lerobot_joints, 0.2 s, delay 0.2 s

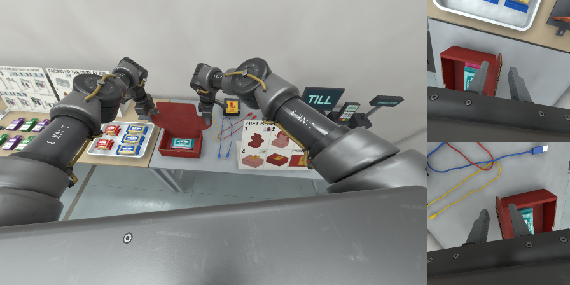R joints 86 -14 -132 37 -59 28 71, 631 -25 188, 0 1 -100, -99 17 0, 35. L joints 82 6 -127 21 -66 31 15, 684 291 189, 0 -1 -100, 99 -16 0, 35. Torso joints 937. Base. Camera 118 -6 797, 52 -5 -86, -9 -100 0
{"right_j1.pos": 85.7, "right_j2.pos": -14.4, "right_j3.pos": -131.6, "right_j4.pos": 37.0, "right_j5.pos": -58.9, "right_j6.pos": 28.4, "right_j7.pos": 70.7, "right_grip.pos": 32, "left_j1.pos": 81.8, "left_j2.pos": 6.2, "left_j3.pos": -126.7, "left_j4.pos": 21.0, "left_j5.pos": -65.5, "left_j6.pos": 31.5, "left_j7.pos": 15.1, "left_grip.pos": 32, "t1.pos": 937.0, "forward.pos": 0.0, "left.pos": 0.0, "turn_left.pos": 0.0}

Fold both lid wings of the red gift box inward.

{"right_j1.pos": 85.6, "right_j2.pos": -14.5, "right_j3.pos": -131.7, "right_j4.pos": 36.9, "right_j5.pos": -58.9, "right_j6.pos": 28.5, "right_j7.pos": 70.7, "right_grip.pos": 1, "left_j1.pos": 81.7, "left_j2.pos": 6.0, "left_j3.pos": -127.3, "left_j4.pos": 20.8, "left_j5.pos": -65.3, "left_j6.pos": 32.0, "left_j7.pos": 15.3, "left_grip.pos": 3, "t1.pos": 937.0, "forward.pos": -0.2, "left.pos": 0.0, "turn_left.pos": 0.0}
